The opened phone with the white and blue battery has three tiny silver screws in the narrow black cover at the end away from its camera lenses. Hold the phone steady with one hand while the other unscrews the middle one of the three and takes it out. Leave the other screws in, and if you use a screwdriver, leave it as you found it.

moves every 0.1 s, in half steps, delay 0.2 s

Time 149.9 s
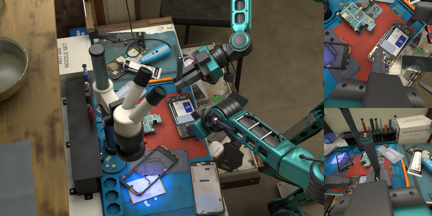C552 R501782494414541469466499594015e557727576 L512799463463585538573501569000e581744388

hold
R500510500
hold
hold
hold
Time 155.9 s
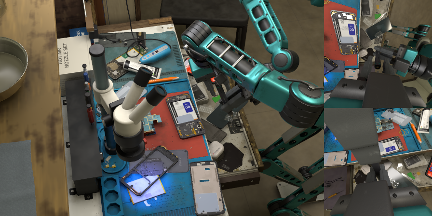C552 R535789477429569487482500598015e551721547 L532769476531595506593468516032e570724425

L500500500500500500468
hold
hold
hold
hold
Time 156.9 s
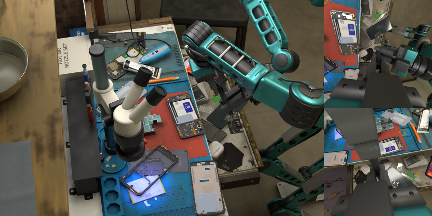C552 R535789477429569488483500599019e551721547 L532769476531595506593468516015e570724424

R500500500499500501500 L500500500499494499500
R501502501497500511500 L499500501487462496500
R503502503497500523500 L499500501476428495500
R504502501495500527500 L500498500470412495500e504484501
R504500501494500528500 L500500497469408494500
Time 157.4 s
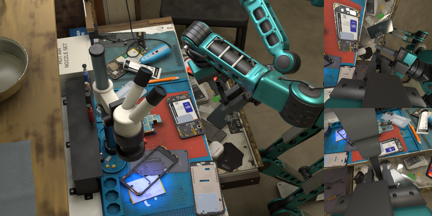C552 R535789477425565487483500599027e551722546 L532769476532594506587468537015e570724425

R504500501495500530500 L500500500469410494500
R506502500497500528500 L500500500469410494500e506484506
R507502501495500527500e506500446 L500500500469410494500
R507500501494500525500e511490442 L500498500473416495500
R503498500497500517500 L500498500483446497500
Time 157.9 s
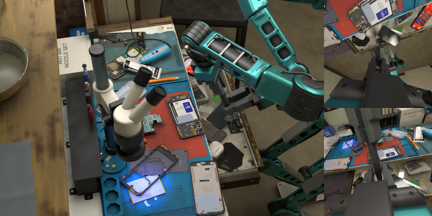C552 R537789477409539484483500599027e551725534 L532769476532595505517489598015e571719426

hold
hold
hold
R500500500501500499473
hold
hold
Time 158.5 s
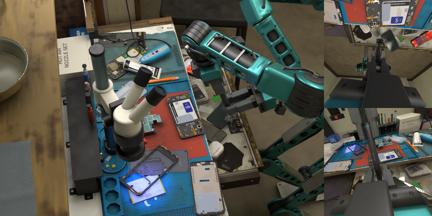C552 R537789477407532484483500599027e551724529 L532769476532595506493496600015e572718426

hold
hold
hold
L501500499500500500512
hold
R500500500
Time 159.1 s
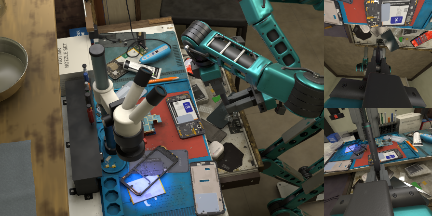C552 R537789477407533484483499599014e552724529 L532769476532595506493496600015e572718426

hold
hold
hold
L496490499
L493478499
L489464500
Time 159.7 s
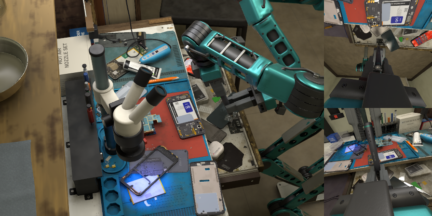C552 R537789477407533484483499599014e551724529 L532769476532595506493496600027e572718426

L486458497
L483466488501506507500
R499500501499502499500 L485480481504512513500
R494500508496506496500e504486501 L486492472507518518500
R490498518492510491500e507474510 L488504467508522523500
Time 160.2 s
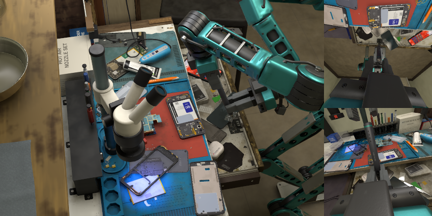C552 R537789477407533484483500599014e551724529 L528760474529596506497495600027e572716429

R486496528489516486500e502480531 L489508466508524526500
R480498539485524481500e497490551 L488510470508524526496
R477498542483526480500e495496561 L485520476508522526500e516494445
R478496541483526480500 L485530481508522526491e515500449
R480496542483526480500 L485536487508524526500e512510452
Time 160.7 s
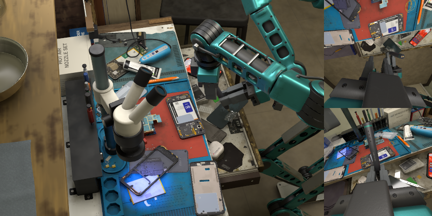C552 R533789485410543494499511599014e552720536 L525762466508599510519489597027e576713415

R480498539482524479500 L486538491510524524486e510518453
R480498539482524479500 L485538493510522524500e510520456
R480498539483524480500 L485538493508522526486e512522458
R480496539485524479500 L486540491508524526500e512524458
R480496539485524479500 L486540491508524526500
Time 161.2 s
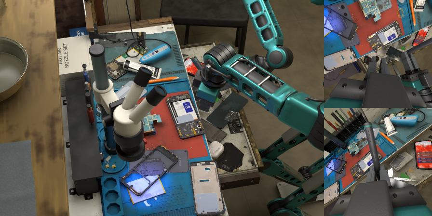C552 R527788497422562507529526592014e553720556 L520773463485597520545489588007e580717400

R480498539483526480500 L486538491508522526500
R480498539483526480500 L486540494510522524493
R481496538483524480500 L480550500508522523500
R481496538483524480500 L476558504507520521500
R481496538483526480500 L477556508507516518500
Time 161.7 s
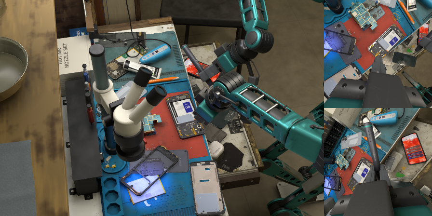C552 R522787507437576512553531579014e555721569 L516783461470590531564494577000e582724391

R483498537483526480500 L482546507504512513500e494526500
R483500539485524479500 L490526504501506507500
R480504542485524479500
R475512546483524480500 L500500500
R474520551483524480500
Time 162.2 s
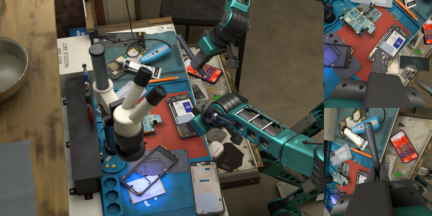C552 R517787517456589511575529559014e560724580 L512794463463585538573500569000e581733389

R473522552483524480500
R474520551483524480500
R474520551483526480500e511514520
R474522551483524480500e507512513
R475524541486520483500
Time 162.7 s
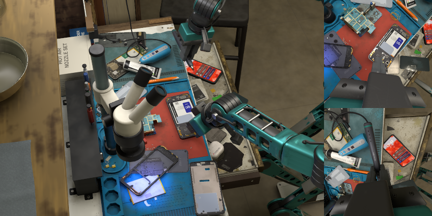C552 R510792531477597504591520535014e564730589 L512794463463585538572500569000e581733389

R483524531490516487500
R490520515
R496516504499502499500
R499510499
hold
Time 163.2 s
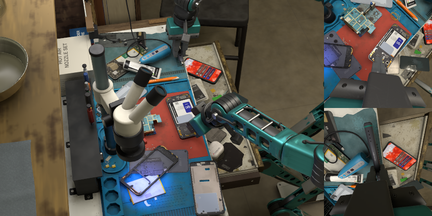C552 R505799540489599497597512520014e565734591 L512794463463585538572500569000e581733389

R500500500
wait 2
R500506500501500499500 L500510500
R497512500 L500518500
R497514500 L499520499
R500510500 L500516500
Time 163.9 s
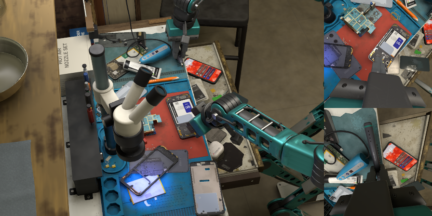C552 R505800539489599497597511520014e565735591 L512795463463585538572500569000e581733389

R500506500 L500510500
R499506501 L500508500
L500506500
R500500500500500500510 L500506500
hold
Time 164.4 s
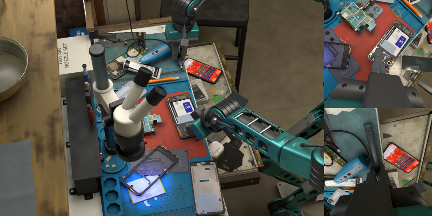C552 R505802539490599497597511520014e564736590 L512799463463585538572500569000e581735389

hold
hold
hold
hold
R500490500
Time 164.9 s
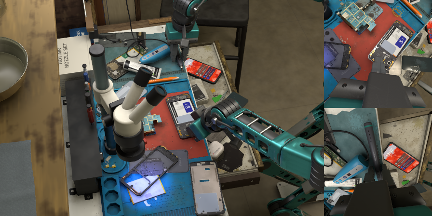C552 R505802539490599497597511520024e564736590 L512799463463585538572500569000e581735389

R501476499
R503466497501496501500
R503466492503490503500
R503476480506478503500
R503488472508468506500
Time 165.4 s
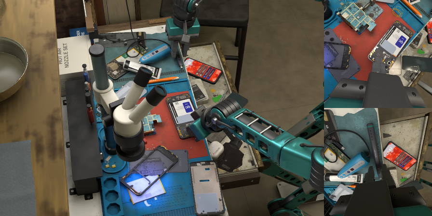C552 R505797539489599497597512522024e565734590 L512799463463585538572500569000e581735389

R502492467507464507500
R500494466507464507500
R499494467508464509500
R500494466508462509485
R500494466507462507500e493490487
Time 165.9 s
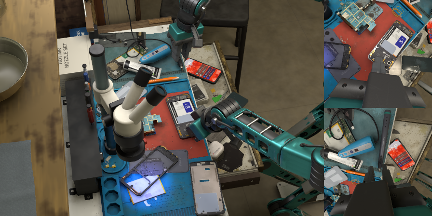C552 R506794531483599500585514551024e563732587 L512799463463585538572500569000e581735389

R500494466507464507500e492486483
R503494466507464507500
R502494467507464507500
R500494466507464507500
R500496466507464507500
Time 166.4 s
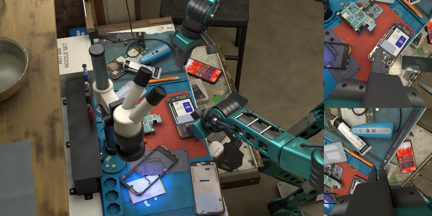C552 R506792522476597500561515578009e560730583 L512799463463585538572500569000e581735389

R498498466507464507500
R495502466507464507500
R493504465507464507500
R492506466508464509500
R492508466507464510500
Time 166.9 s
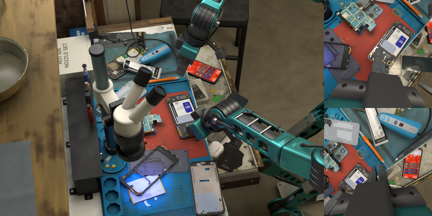C552 R506791512470595497529512595009e558729579 L512799463463585538572500569000e581735389

R492508466507462507500
R492506466507462507500
R492506466507464507500
R492508466507464507500
R492508466507464507500
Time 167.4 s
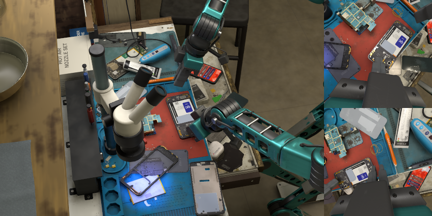C552 R503793502464593491490505599009e554731572 L512799463463585538572500569000e581735389

R493512470506470506500
R496514473504478504500e495498483
R497516483503488503500
R497514491
hold
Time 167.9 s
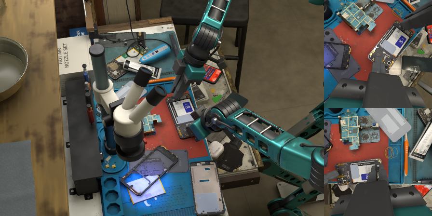C552 R502796495462592487466500594009e553731568 L512799463463585538572500569000e581735389

R499502499
hold
hold
R500506500499500501500
R500510500
R500510500
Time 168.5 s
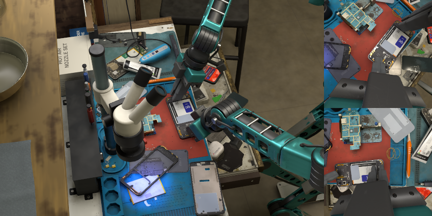C552 R501797494462591487466499594009e552732567 L512799463463585538572500569000e581735389

R500506500499500499500
R500506500
hold
R500502500
hold
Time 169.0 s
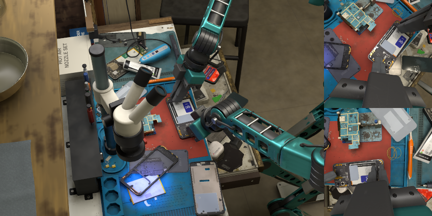C552 R502799494462591486466500594009e552733567 L512799463463585538572500569000e581735389

hold
hold
R500496500
R500490500
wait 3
R497504500
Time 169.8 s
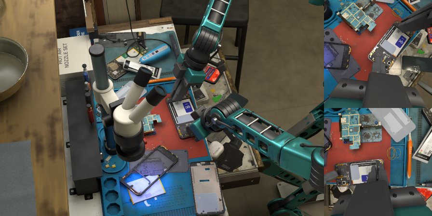C552 R502798494462591486466500594009e552732567 L512799463463585538572500569000e581735389

R497508500
R499508501
R500506500
R500504500
hold
hold
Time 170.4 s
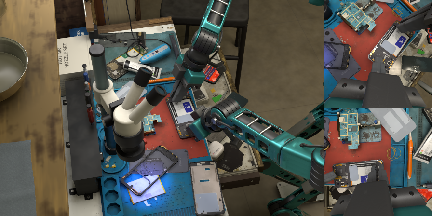C552 R501799494462591486466500594009e552733567 L512799463463585538572500569000e581735389

R499502499500500500491
hold
hold
hold
hold
hold
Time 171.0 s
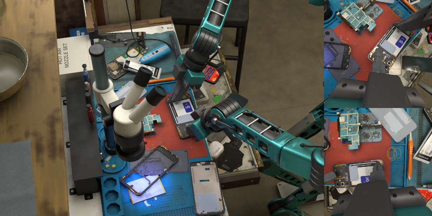C552 R501799494462591486466500594001e552733567 L512799463463585538572500569000e581735389

hold
R500498500
R500496500
R499494501
R499492501
R499490501
R499490501
R500490503
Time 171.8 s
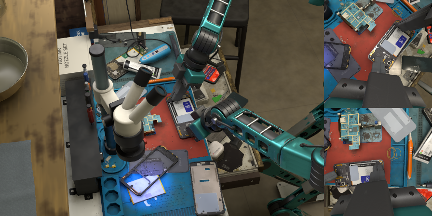C552 R501798494462591486466500594001e552733567 L512799463463585538572500569000e581735389

R501494501
hold
hold
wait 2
R498500513
R500500528
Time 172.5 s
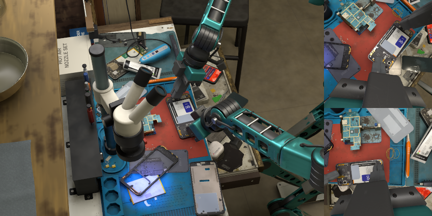C552 R501796494462591486466500594001e552732568 L512799463463585538572500569000e581735389

R499498545
R499500554
R499506548
R498510535
R498514518
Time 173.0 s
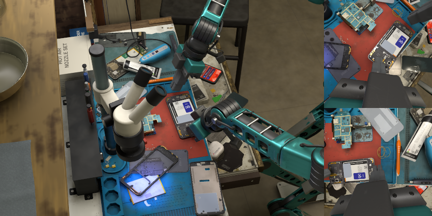C552 R501796503462591486466500594001e555732575 L512799463463585538572500569000e581735389

R500516506
R500514500
R500512500
R500510500
R499506499
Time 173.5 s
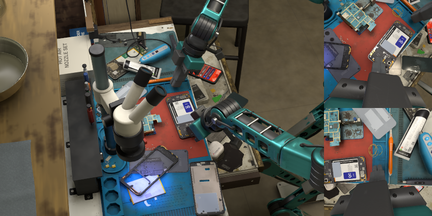C552 R501800508462591486466500594001e557734579 L512799463463585538572500569000e581735389

R499504499
hold
hold
hold
hold
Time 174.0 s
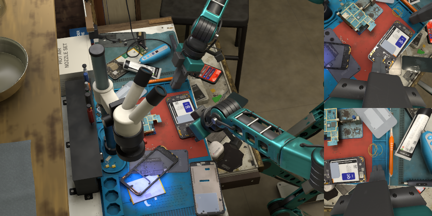C552 R501801508462591486466500594001e557735579 L512799463463585538572500569000e581735389

R500500500500500500510
R500500500500500500509
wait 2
R500496500 L501502499
R500490500 L501494499
R501480501 L501482499
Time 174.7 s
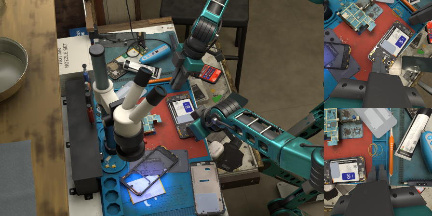C552 R501801508462591486466500594010e557735579 L512799463463585538572500569000e581735389

R503468500 L500470500
R510462502500500500525 L507466499500500500520
R523464503 L516466493
R528462506500500500540 L521468490500500500540
R530462505500500500540e514476514 L523468489500500500538
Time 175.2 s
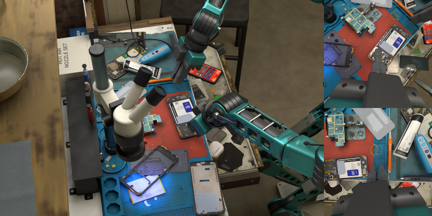C552 R503794508462591486466500594010e558732580 L513792462463585538572500569000e582733388

R530460505500500500540 L524470490500500500540
R531460506501500499540 L524470490500500500540
R527466505500500500540 L524470490500500500540e520482483
R520474503500500500540 L526470489501500499540e521478485
R513484502500500500538 L524474490501500499540
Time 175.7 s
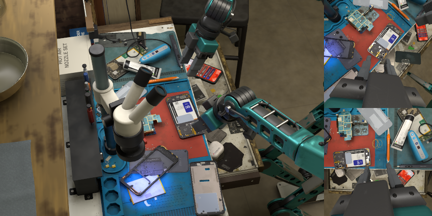C552 R511783510462591486466500594051e562727584 L519784459463585538572500569043e587728383

L517480492500500500537
L510486496
R500500500
hold
hold
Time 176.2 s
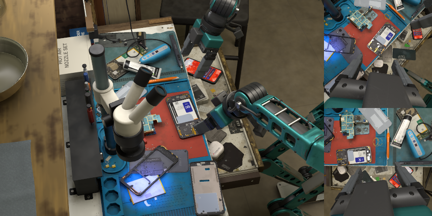C552 R514780510461591486466500594093e563725585 L524778457463585538572500569093e591724380

hold
hold
hold
hold
hold
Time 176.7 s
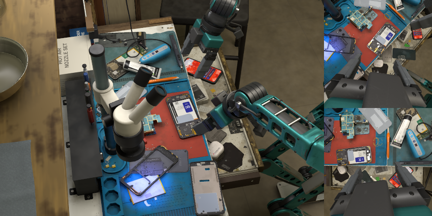C552 R514780510462591486466500594093e563725585 L524778457463585539572500569094e591724380

hold
hold
hold
hold
hold
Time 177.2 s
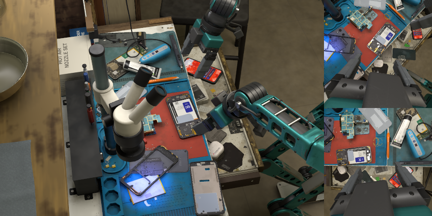C552 R514780510462591486466500594093e563725585 L524778457463585539572500569094e591724380

done
